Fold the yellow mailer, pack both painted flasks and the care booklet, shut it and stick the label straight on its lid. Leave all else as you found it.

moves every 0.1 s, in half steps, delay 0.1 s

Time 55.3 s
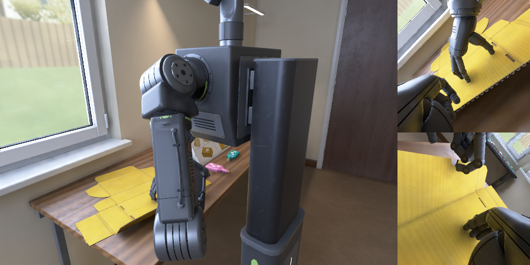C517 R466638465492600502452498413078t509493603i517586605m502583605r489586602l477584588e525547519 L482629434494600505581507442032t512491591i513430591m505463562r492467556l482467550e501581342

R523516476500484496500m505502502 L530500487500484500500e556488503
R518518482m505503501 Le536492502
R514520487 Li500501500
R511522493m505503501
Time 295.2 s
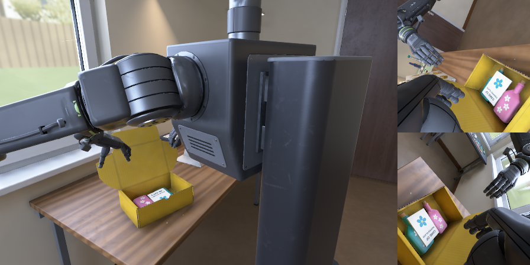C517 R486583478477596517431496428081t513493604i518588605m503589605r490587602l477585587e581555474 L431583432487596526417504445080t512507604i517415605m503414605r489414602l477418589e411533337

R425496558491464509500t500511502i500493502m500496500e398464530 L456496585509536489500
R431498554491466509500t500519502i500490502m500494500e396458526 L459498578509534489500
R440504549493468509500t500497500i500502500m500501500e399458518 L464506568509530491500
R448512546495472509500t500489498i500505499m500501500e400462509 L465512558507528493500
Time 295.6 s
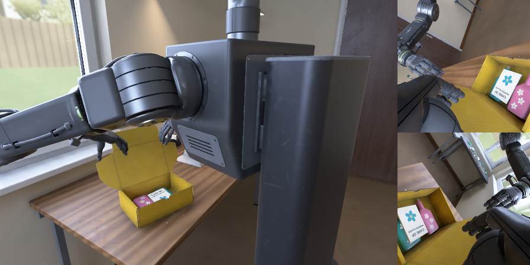C517 R472583488470595504450488414062t513507607i517579607m503584605r490586602l477585587e561547480 L423583448502595531407513466080t512507604i517415605m503414605r489414602l477418589e414538358

R459520542495478507500e407468501 L470520549507522495500
R470528531497484506500e426476495 L478528536504516496500
R482534516e450486496 L490538521e526504557
R494540501e476494497 L500542504e517504530
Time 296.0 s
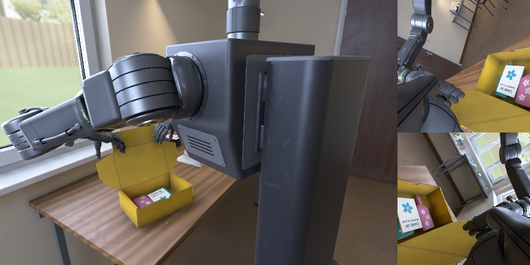C517 R465587495466594496462483409079t513494605i517585606m503586605r490586602l477585587e548543480 L419587456510594534404518479080t512507604i517415605m503414605r489414602l477418589e419539372

R503536494e492496497 L504538496
R505524493502502500500e498500500 L505524493
Re496502498
hold
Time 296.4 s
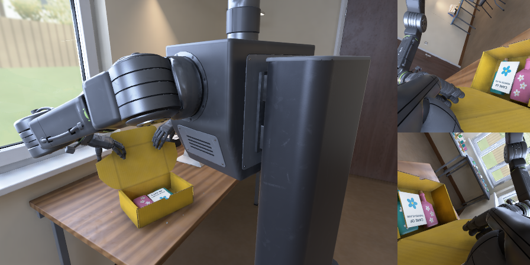C517 R464593495465594497462483409079t513493604i517585606m503586605r490586602l477585587e548543480 L419593457510594534404517479080t512507604i517415605m503414605r489414602l477417589e420540373

hold
hold
Lt501500500l499497498
hold
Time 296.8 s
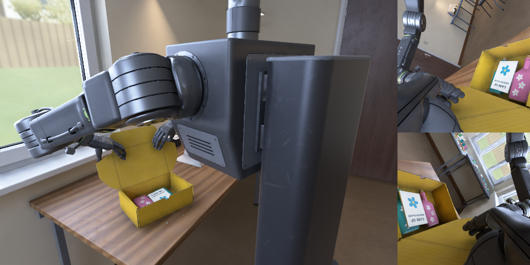C517 R464593495465594497462483409080t513493604i517585606m503586605r490586602l477585587e548543480 L419593456509594534404517479080t512507604i517415605m503414605r489414602l477417588e420540373

R502498496 Ll499496498
L504498496
hold
R502498496 Ll500499500
Rl499502499 Ll500501500
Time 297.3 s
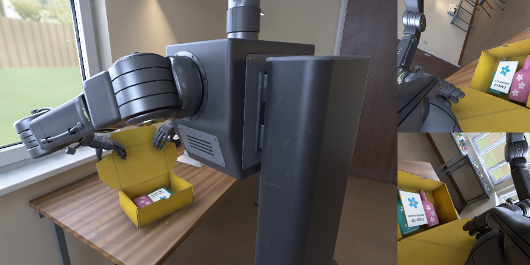C517 R464593495465594497462483409080t513493604i517585606m503586605r490586602l477585587e548543480 L419593456509594534404517479080t513507604i517415605m503414605r489414602l477414587e420540373

Rl500500501
Rt500499500
R502498496500502500500l500499501 L502498498500498500500l500501501
R503496492502512496500l500498501 L507496495498486504500
R506494487507526493500t500501500i500502499r500499500l500501500 L511494491493472509500
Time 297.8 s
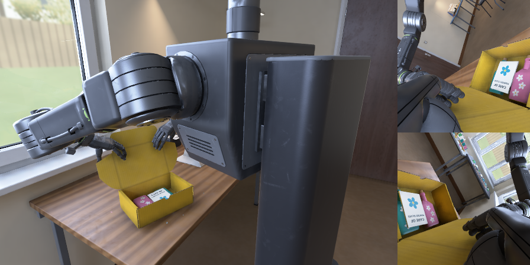C517 R464593494465594497461483409081t513492604i517585606m503586605r490586602l477586587e548543480 L419593456509594534404517478080t513507604i517415605m503414605r489414602l477415587e420540373

R510492481511538489500t500507502i500499500m500499500r500495500l500497502 L518490488492462513500l499500500
R511490473513544491500t500512503i500497501m500497500 L524488485494458515500l500499500
R512490469515544494500t501509502m500498500 L530488483496456516500t501499500
R510490465517544496500t502507502i500501500l499496502 L534490484498456516500
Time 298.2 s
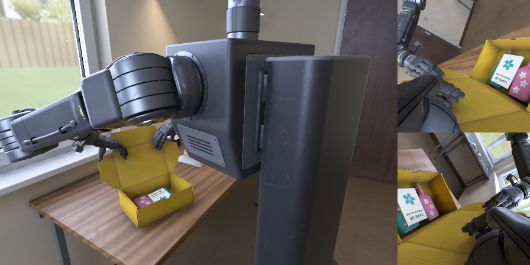C517 R466592491472595512440493420073t510497605i517581607m503584605r490583602l477584588e560542482 L422592454493595529411507455081t511508604i517415605m503414605r490414602l477415587e415537361

R507492460516544498500t502503501r499497500 L538490486500456516500t503498501l499500500e480466463
R503492458516544498500t502501500i500502499 L540492489502456516500t504498501l499501501e483460474
R500494452516542500500t502500500i500502499m500501500 L545492491502458516500t504497501
R496496447516540502500t503499500i500503499 L553494494504460515500t505496501r499499501
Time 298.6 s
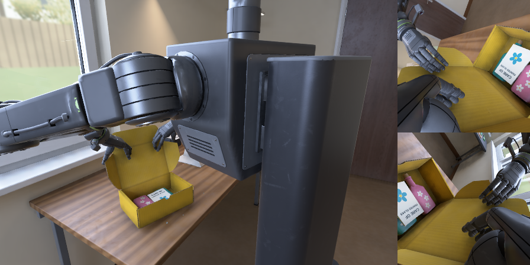C517 R467590487478594526424501435073t510497605i517582607m503584605r490580602l478581589e565539483 L426591452478594526422499437081t510508604i517415605m503414605r491415602l477415587e412533356

R491498443515532506500l499500500 L561496499509470513500t506497501r498499501l499500500
R489500438515522510500t503499500 L564500501513480514500l498499500
R500508434520508514500i500504499 L566508488518490518500r498499500
R516518429528498521500e532564471 L564518469525500523500t505497501
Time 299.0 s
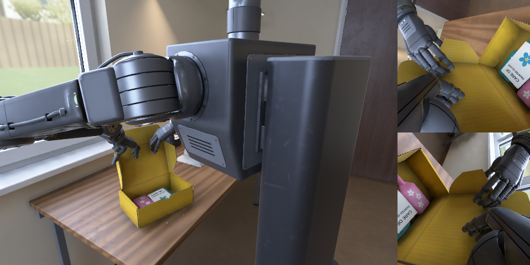C517 R466590478480590538414503449077t510494604i517582606m503584605r489580602l478580589e567539483 L436590452466590526434496425080t512507604i517415605m503414605r489415603l476416588e411530356

R534526430533492526500e555584458 L562526453531506528500t504496501l499499499
R544532435535490526500t503502501e569594444 L555532446533510530500r501500499l500499499
R542534447533490524500e565584441 L544534451529510528500t502496500
R528530453530490522500t502502501m500501500e557592426 L533532462525508523500t501497500
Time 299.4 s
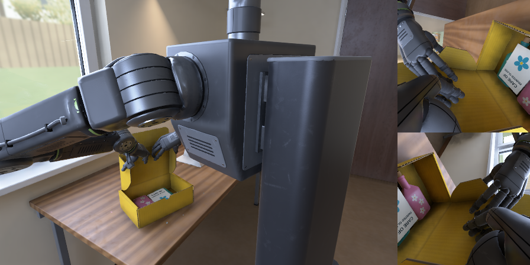C517 R471594466465577553417500445081t511492604i517586605m503584605r489580602l477581589e577554475 L446594444453577544431499428079t516506604i517415605m503414605r489414602l476414587e414542346

R521528462526490519500t502501501r500506500l500504498e557628378 L526534467524508521500t500497500l501500500
R524536467526490521500e560658310 L526538469524508523500t499498500
R537550472532494522500t502502501e567648268 L528546463527510527500t499498500
R547564473535496524500t501503501e566602282 L531554459531510530500t499499500
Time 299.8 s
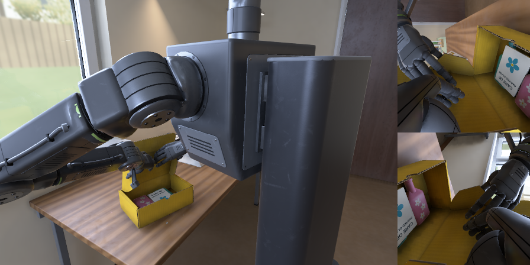C517 R474599459451563560421498439081t513491604i517586605m503585605r489586602l477585588e586576450 L450600440447563556427500431077t514504604i517415605m503414605r490414602l477414587e418552338

R547572473539494525500e560552330 L531560459535512530500
R537560478532494520500t500503501e545522390 L524552467527510525500t499499500
R522540486t500501500e525508440 L514534480516506516500t499502501
R511518495509500505500t499500500e509502473 Lt499503501
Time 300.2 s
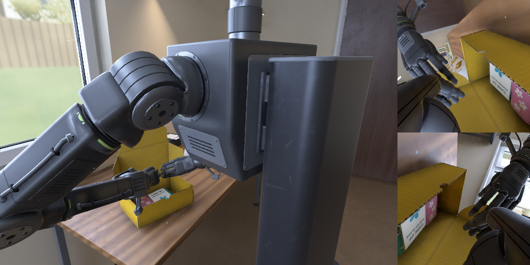C517 R480608456442545568423499436078t513494605i517586605m503585605r489586602l477585587e595582429 L454608434443545568423500436077t513504604i517415605m503414605r490414602l477414587e426562329

Lt499503500
Rt500499500
R502500498 L502500498
R506496503498498498500t500503500i500499500m500497500r500496500 L496496496498502500500t500496500i500501500m500504500r500504500
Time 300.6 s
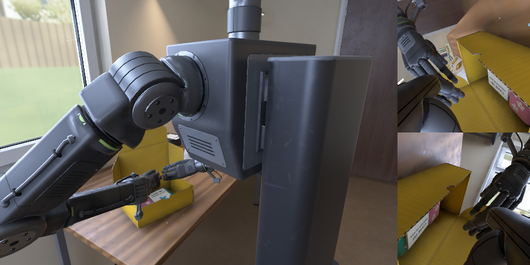C517 R480609456442544569423500436080t513493604i517586605m503585605r489586602l477585587e595582427 L454609434442544569423500436080t513507604i517415605m503414605r490414602l477414587e427563329

R518482520493490491500t500509500i500493500m500492500r500490500l500496502e514478552 L476480485489512495500t500491500i500507500m500509500r500510500l500504502
R532466538486482482500t500511500i500490500m500489500r500487500l500494503 L453462472477522489500t500488500i500510500m500512500r500513500l500506504
R540454551483476476500t500510500i500490500m500488500r500487500l500493503 L436448464468528484500t500489500i500510499m500512500r500513500l500506503
R544452555481472472500t500511500i500490500m500488500r500487500l500492503 L430444462464530482500t500488500i500510500m500512500r500513500l500506503
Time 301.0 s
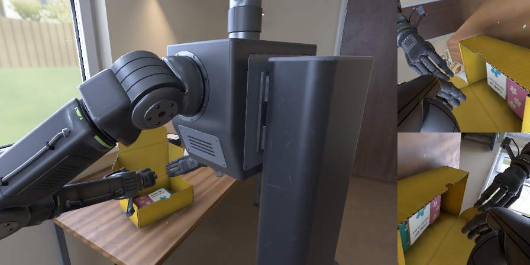C517 R484605460441552562429502430058t513504605i517575606m503574606r490573602l477579590e598576440 L449604431452553569417497444057t513495605i517425606m503426605r490427602l477420590e419550327

R544454553481474472500t500511500i500490500m500488500r500495500l500490502 L432444462466528482500t500493500i500511500m500511500r500505500l500509502
R542456551481476474500t500509500i500490500m500495500r500495500 L438446465470526482500t500495500i500505500m500505500r500505500l500512501
R539460545482480478500t500503500i500496500m500496500r500497500 L443452469474522485500t500497500i500505500m500504500r500503500l500510500
R532466538486482482500t500499500m500499500l500496500 L448458476477516487500t500497500i500504500l500503500
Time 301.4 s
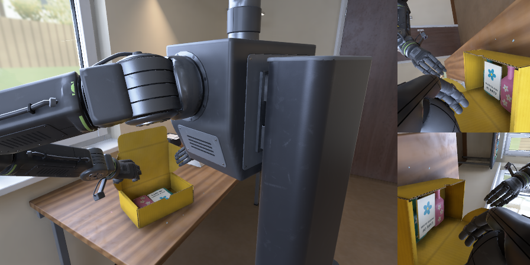C517 R491598469442567547440504420037t513515605i517564606m503564606r490565602l477569592e602560460 L439597425469569565409497459040t513487605i517434605m503436605r490435602l477434592e409523331

R527472529487486486500t500508498i500495499m500496499r500498500l500495500 L454464481481512490500t500500499i500501500m500501500l500502500e493386543
R521476527489486487500t500502500i500498500m500499500l500499500 L460470481483512492500t500491498i500505499m500503499e499418522
R519476526491486487500t500507499i500495499m500498499l500498500 L464478484479516493500t500498500i500501500m500501500e502444520
R514476532490482483500t500497500i500501500m500501500 L469490508474524495500t500493500i500505500m500502500e501458557
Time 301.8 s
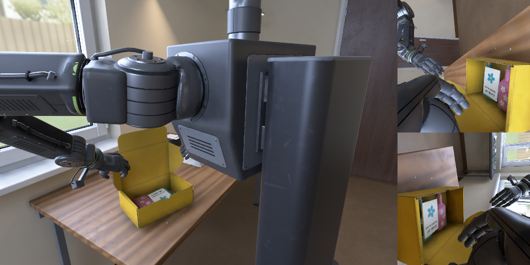C517 R495594473444574538447503415031t513518604i517561605m503562605r490563602l477566592e602553465 L433592422478576560406499467030t513482604i517439605m503439605r490436602l477435592e409507335

R506478539486476478500e460486534 L472502537472530497500t500502501i500499500m500499500e500478587
R483488540487470474500e429500540 L479510560476528497500m500499500e503498599
R460498536489468477500e403512539 L486512567482520498500e504514587
R445506524494476483500 L495510564t500502500e504526567
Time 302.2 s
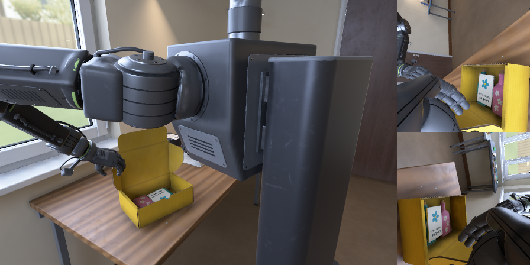C517 R493592479450583524461503408034t513516604i517562605m503563605r490563602l477565592e593552471 L429593430488585552402497482032t513483604i517438605m503438605r490436602l477435592e409506349

R444506514497486490500 L500508554496504500500e504528549
R447506506 L502504534
R455506505500498498500
R469504504
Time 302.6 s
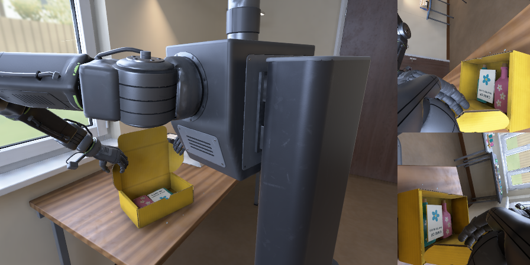C517 R484594482452586519468503405034t513516604i517562605m503563605r490563602l477565592e580555474 L429594437489586550401497484034t513484604i517438605m503438605r490436602l477435592e409509355

hold
hold
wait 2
Rt500503500i500497500m500497500r500497500l500498500 Lt500497500i500503500m500503500r500503500l500502500
Rt500504500i500495500m500495500r500495500l500497500 Lt500495500i500504500m500504500r500504500l500504500
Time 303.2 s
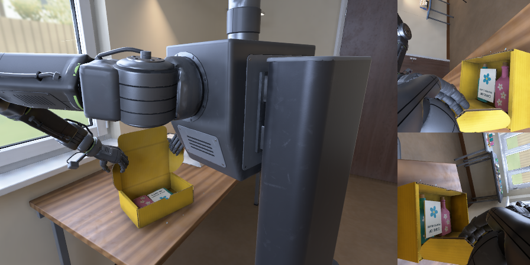C517 R482594482452586519468503405034t513516604i517562605m503563605r490563602l477565592e578556474 L429594437489586550401497484034t512484604i517438605m503438605r490437602l477435592e409509355

Rl500497500 Lt500495500i500504500m500504500r500504500
Rt500504500i500495500m500495500r500495500l500497500 Lt500496500i500504500m500504500r500504500l500504500
Ri500495500m500495500r500495500l500496500 Lt500496500i500504500m500504500r500504500l500504500
Rt500503500i500495500m500495500r500495500l500496500 Lt500496500i500504500m500504500r500504500l500504500
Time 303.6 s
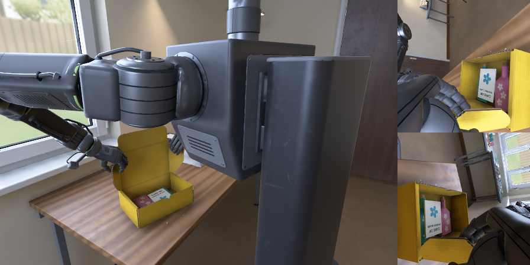C517 R482594482452586519467503405024t513520604i517556605m503557605r490557602l477561592e578556474 L429594437489586550401497484023t513478604i517443605m503443605r490442602l477440592e409509355

Rt500503500i501495500m500495500r500495500l500496500 Lt500496500i500504500m500504500r500504500l500505500
Rt500503500i501495500m500495500r500495500l500495500 Lt500496500i500504500m500504500r500504500l500505500
Rt500504500i500495500m500495500r500495500l500495500 Lt500496500i500504500m500504500r500504500l500505500
Ri500495500m500495500r500495500l500494500 Lt500496500i500504500m500505500r500504500l500505500
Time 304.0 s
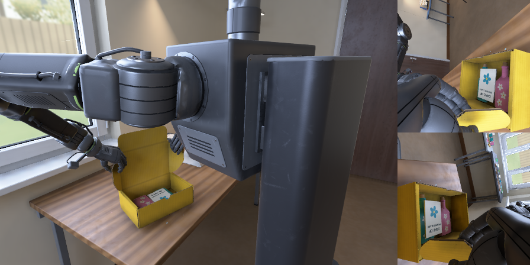C517 R482594482452586519468503405014t513523604i518550605m503550605r489551602l477555592e578556474 L429594437489586550401497484013t513474604i517448605m503448605r490447602l477446592e409509355

Rt500504500i500495500m500495500r500500499l500494500 Lt500496500i500505500m500505500r500504500l500505500
Rt499504500i500494500m500495500r500501500l500494500 Lt500496500i500505500m500505500r500504500l500505500
Rt499504500m500495500l500494500 Lt500496500i500505500m500505500r500504500l500506500
Rt500504500m500498499 Lt500495500i500505500m500505500r500504500
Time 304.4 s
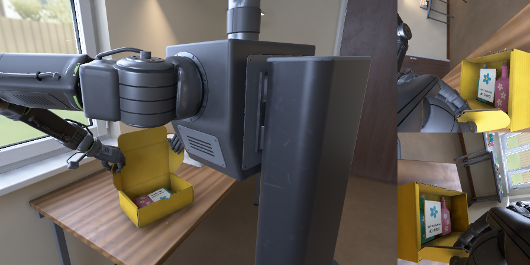C517 R482594482452586519468503405004t513528604i518544606m503545606r489550602l477548592e578556474 L429594437489586550401497484004t513470605i517453605m503454605r490452602l477452592e409509355

Rt501503499i500497499r500499500l500498499 Lt500496499i500501500m500500499r500507500l500501499
Rt502509497i499495498m500498498r500498499l501497499 Lt501490496i500503498m500501498l501502499
Rt502514495i499493497m500496498r500498499 L500500498t502485494i500505497m500502498r500502499
Rr500498499 Lt502485493m500503498r501504498l501501500
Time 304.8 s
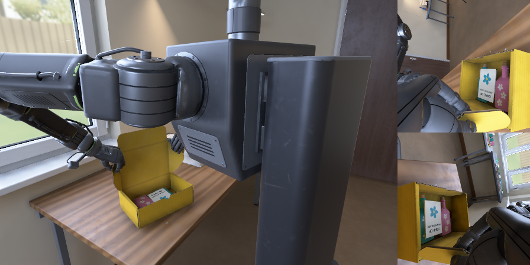C517 R482594482452586519468503405001t512529604i518541605m503544605r489549602l476547592e578556474 L429594437489586550401497484001t512469605i517456605m503455605r489455603l477454592e409509355

Rt502513495i500493497m501495498r500499500l502497499 L500500498500500500500t502485495i499506498m500504499r501505498
Lt502486495r501504498l501502499
Ri499493497
Rt502513496m500495498 Lr501504498
Ll500501500
hold
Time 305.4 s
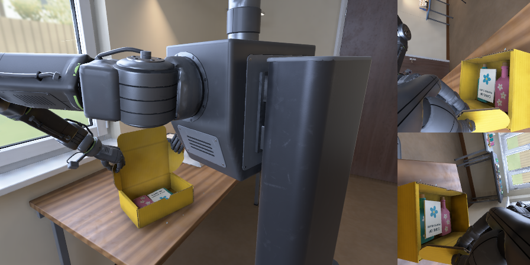C517 R482594482452586519468503405000t512530604i517541605m504544605r489548602l476547592e578556474 L429594437489586550401497484000t512467604i517457605m503455605r490454603l476454592e409509355

R500498498500504500500 L502500498500496500500
R497498492498516500500 L506498499500484498500
R494498485498530500500 L514498502498470498500e499500494
R490498479496540500500 L518498502498460496500e499494492
R489498477496544502500 L522498505498456496500e502488504
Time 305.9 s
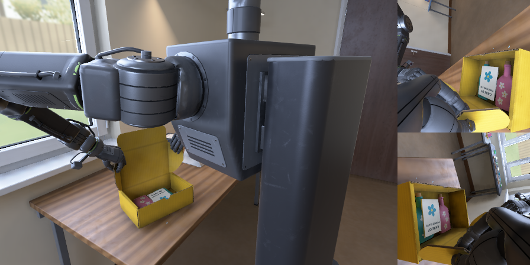C517 R481594481456586525455503411000t512530604i517541605m504544605r489548602l477546592e580556473 L430594438483586548404497472000t512467604i517457605m503455605r490454603l476454592e409508355

R487498476496544502500 L521498507500456496500e504480515
R486498478498544502500 L521498509500456496500
R484498480498544500500 L521498510500456496500
R482498480496544500500t502511496i500494497m500497498 L521498512498454496500
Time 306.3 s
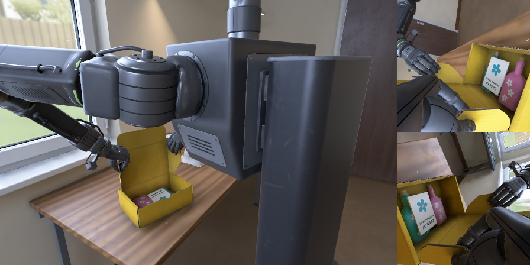C517 R479594477463587534434501425000t512530604i517541605m504543605r489548602l477545592e581558471 L433594439474587542414500448000t512467604i517457605m503455605r490455602l476454592e410504358

R482498482496544500500t502509497i500495498m500497499l500499500 L518498514498454498500
R482496484498542502500 L517498512498458498500e515480542
R489496489500530502500m500498499 L511498507500472500500e511490527
Rt501510497i499494498 L508498503500486500500
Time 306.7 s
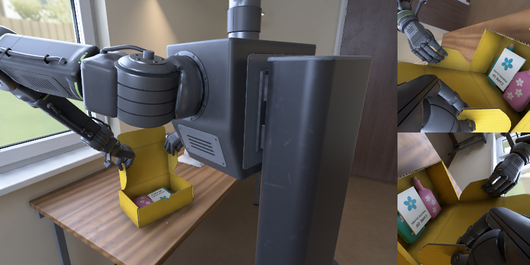C517 R476594475472587540418500442000t513530604i518541605m503543605r489548602l477545592e580562469 L436594441466588534429500429000t512467604i517457605m503456605r490455602l477455592e413500364

R498498496t501509497
L502498498
hold
Ri500495498
R505504489505498507500 L509506489507498505500
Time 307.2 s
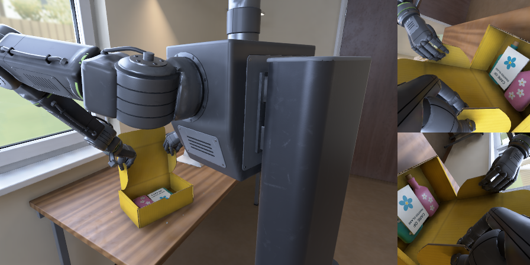C517 R476594475473587540417500444000t513530604i517541605m503543605r489548602l477545592e579562469 L436594441465588534430500428000t512467604i517456605m503456605r490455602l477455592e413500365

R513514475516498516500 L521514476518498514500e483548470
R522526464527498523500 L530524465528498521500e478584451
R529532457533498528500 L535532460533500526500
R529538457533498530500t501513496l500499500 L533538460535500528500e485622436
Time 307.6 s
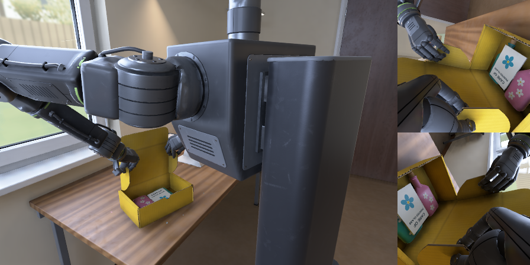C517 R479597471463578550418498443000t513529604i518540605m503542605r489548602l477544592e587565464 L440597437457579544431502428000t512467604i517456605m503456605r490456602l477455592e410510359

R529542461533498530500t501514495i499495498r500499500e560544416 L530542463537500530500e495630435
R526544463533498530500t501515495e555556390 L528546465537500530500t503486494r500501499l500501500e505632436
R526548467535498530500i499494498l500499500e546566362 L526550467537500530500e517628444
R526552471535500530500e537562351 L522554470537500528500e526620451
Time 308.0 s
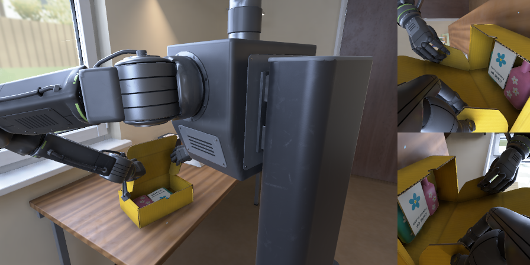C517 R482603465450560562419494441000t513530604i518541605m503542604r489547602l477543592e596574447 L444603432445560558430505429000t512467604i517456605m503456605r490456601l477455592e410530349

R523556475535500530500i499493497r500499500e526548362 L519558472535500528500e533614458
R521560478535502530500 L517560476535500530500e538602470
R518560482537502530500 L514562480535500530500
R514550487529502524500 L512552485529500524500
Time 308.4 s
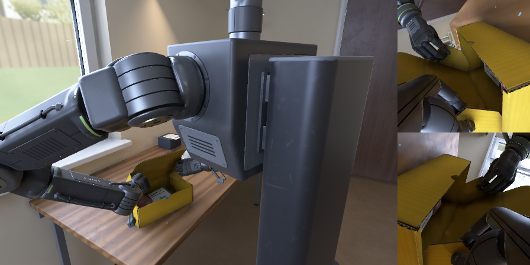C517 R486612462442537572420491440000t513531604i518542605m503543605r489546602l477543592e599580428 L447612429437537568429507430000t512467604i517456605m503456605r490455601l477455592e416547343

R509530491
hold
hold
Lt504486495r500501500l500501500
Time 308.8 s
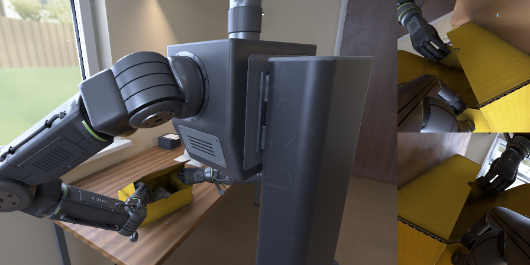C517 R486615461440528575421491440000t513531604i518542605m503543605r489546602l477543592e599581425 L448615428435528571429509431000t512467604i517456605m503456605r490455601l477455592e418553344

Rt500508497i499493497m500499500l500499500
Lt503490497i500504498m500502499
Lt501497499i500501500m500501500r500500499
Lt500501500i500499500m500499500l500499500
Li500499500m500498500r500498500l500498500
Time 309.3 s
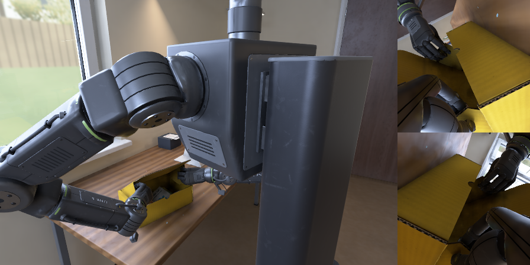C517 R486615461440528575421492440000t513530604i517541605m503543605r489546602l477542592e599581425 L448615428435528571429509431000t512469604i517456605m503456605r490455601l477456592e418553344

Lt500501500i500498500m500497500r500498500
Lt501501499i500497500m500497500r500497500l500497500
Lt501505499i500492500m500493500r500493500l499493500
Lt502512499i500487500m500488500r500488501l500489500
